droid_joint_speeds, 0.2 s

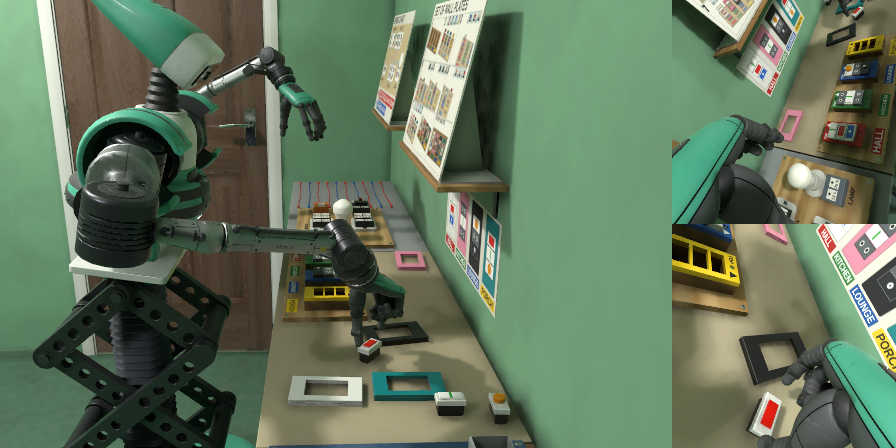R joints 83 84 -87 111 105 -45 -36, 462 -293 54, 0 1 -100, 60 80 1, 37, tips 15 11 124, 15 83 126, 7 44 74, -10 40 66, -21 39 59. L joints 100 113 -60 124 125 -82 -27, 320 369 302, 2 0 -100, -71 70 -1, 96, tips 15 12 123, 21 -106 124, 4 -106 125, -13 -107 122, -28 -104 102. Torso joints 219. Base. Camera 369 -1270 546, 3 96 -29, 100 -3 0

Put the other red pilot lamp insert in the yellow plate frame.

[-0.12, -0.05, -0.05, -0.06, -0.01, 0.14, -0.08, 0.66, 0.000, 0.008, 0.000, 0.000, -0.016, 0.000, 0.000, 0.000, 0.000, 0.000, 0.000, 0.000, 0.000, 0.000, 0.000, 0.00, 0.01, 0.00, 0.00, 0.00, 0.00, 0.00, 0.00, 0.000, 0.000, 0.000, 0.000, 0.000, 0.000, 0.000, 0.000, 0.000, 0.000, 0.000, 0.000, 0.000, 0.000, 0.000, 0.000, 0.000, 0.000, 0.00]
